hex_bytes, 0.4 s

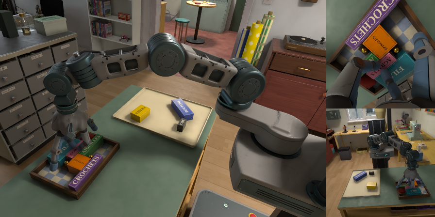R -257 542 504, -1 100 2, -93 -1 37, 7, tips 0 -14 156, 101 0 154, 0 13 156, -100 0 154. Base. Camera 605, 5 58 81, 100 -8 0

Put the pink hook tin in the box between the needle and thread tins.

7F67FA7AD800800800CAC80074F8368AF80077A8008F785074F800770800800800
